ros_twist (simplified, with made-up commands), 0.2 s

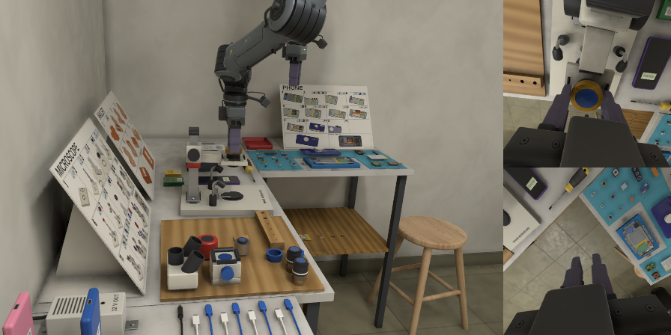R 300 -300 335, 0 0 -100, 0 -100 0, 17. L 385 26 175, 0 1 -100, 45 -89 0, 47. Base. Camera -65 1187 515, 30 -90 -31, -94 -33 5

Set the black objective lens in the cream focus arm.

right_twist: {linear: {x: 0.000, y: 0.000, z: 0.000}, angular: {x: 0.00, y: 0.00, z: 0.00}}
right_gripper: {position: 0.017}
left_twist: {linear: {x: -0.004, y: 0.001, z: -0.053}, angular: {x: 0.00, y: 0.00, z: 0.00}}
left_gripper: {position: 0.037}
cmd_vel: {linear: {x: 0.000, y: 0.000}, angular: {z: 0.00}}
